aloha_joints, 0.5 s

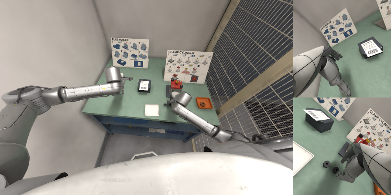R joints 5 37 -35 113 3 -70 56, 536 -288 59, 0 1 -100, 99 -15 0, 19, tips 15 26 134, 17 76 135, 7 47 80, -11 44 71. L joints 59 42 -77 111 29 -79 88, 643 81 208, 0 0 -100, -100 0 0, 104, tips 9 10 133, 25 -112 135, 6 -113 135, -11 -113 131. Torso joints 867. Base. Camera 127 -12 755, 57 -9 -82, -16 -99 0
[1.029, 0.724, -1.336, 1.944, 0.499, -1.377, 1.532, 1.00, 0.009, 0.010, 0.133, 0.025, -0.112, 0.135, 0.006, -0.113, 0.135, -0.011, -0.113, 0.131, 0.088, 0.648, -0.607, 1.966, 0.056, -1.224, 0.972, 0.18, 0.015, 0.026, 0.134, 0.017, 0.076, 0.135, 0.007, 0.047, 0.080, -0.011, 0.044, 0.071, 0.867, 0.000, 0.000, 0.000]

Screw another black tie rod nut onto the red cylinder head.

[1.029, 0.725, -1.336, 1.944, 0.500, -1.378, 1.532, 1.00, 0.009, 0.010, 0.133, 0.025, -0.112, 0.135, 0.006, -0.113, 0.135, -0.011, -0.113, 0.131, 0.081, 0.636, -0.628, 1.893, 0.030, -1.152, 0.986, 0.18, 0.015, 0.027, 0.134, 0.017, 0.075, 0.135, 0.007, 0.047, 0.079, -0.011, 0.044, 0.070, 0.867, 0.000, 0.000, -0.001]
